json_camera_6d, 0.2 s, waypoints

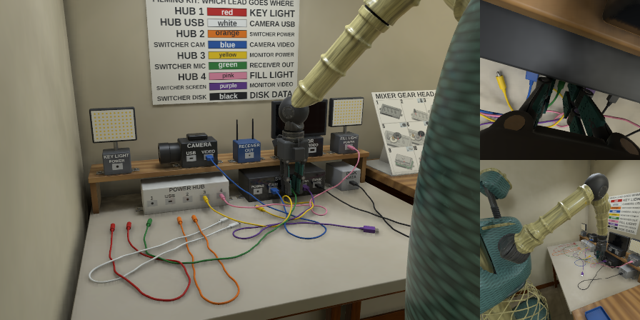R 158 80 1161, 1 97 26, 95 -9 29, 24. Base. Camera 431, -1 -97 -26
{"arm": {"position": [0.158, 0.080, 1.161], "rotation": [-0.299, -0.244, 0.923, 0.954, -0.087, 0.286], "gripper": 0.024}, "base": [0.000, 0.000, 0.000]}

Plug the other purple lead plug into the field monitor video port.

{"arm": {"position": [0.162, 0.066, 1.142], "rotation": [-0.298, -0.252, 0.921, 0.954, -0.087, 0.286], "gripper": 0.030}, "base": [0.000, 0.000, 0.000]}
